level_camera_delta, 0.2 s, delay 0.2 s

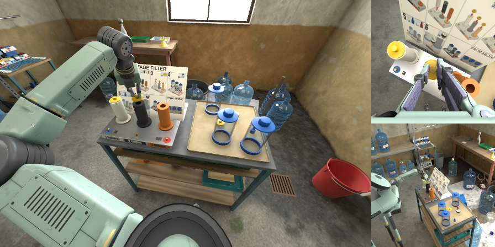R -229 332 535, -11 91 39, 96 0 28, 16. Camera 557, 0 70 71, 100 0 0

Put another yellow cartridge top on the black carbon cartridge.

R498521500500500500495
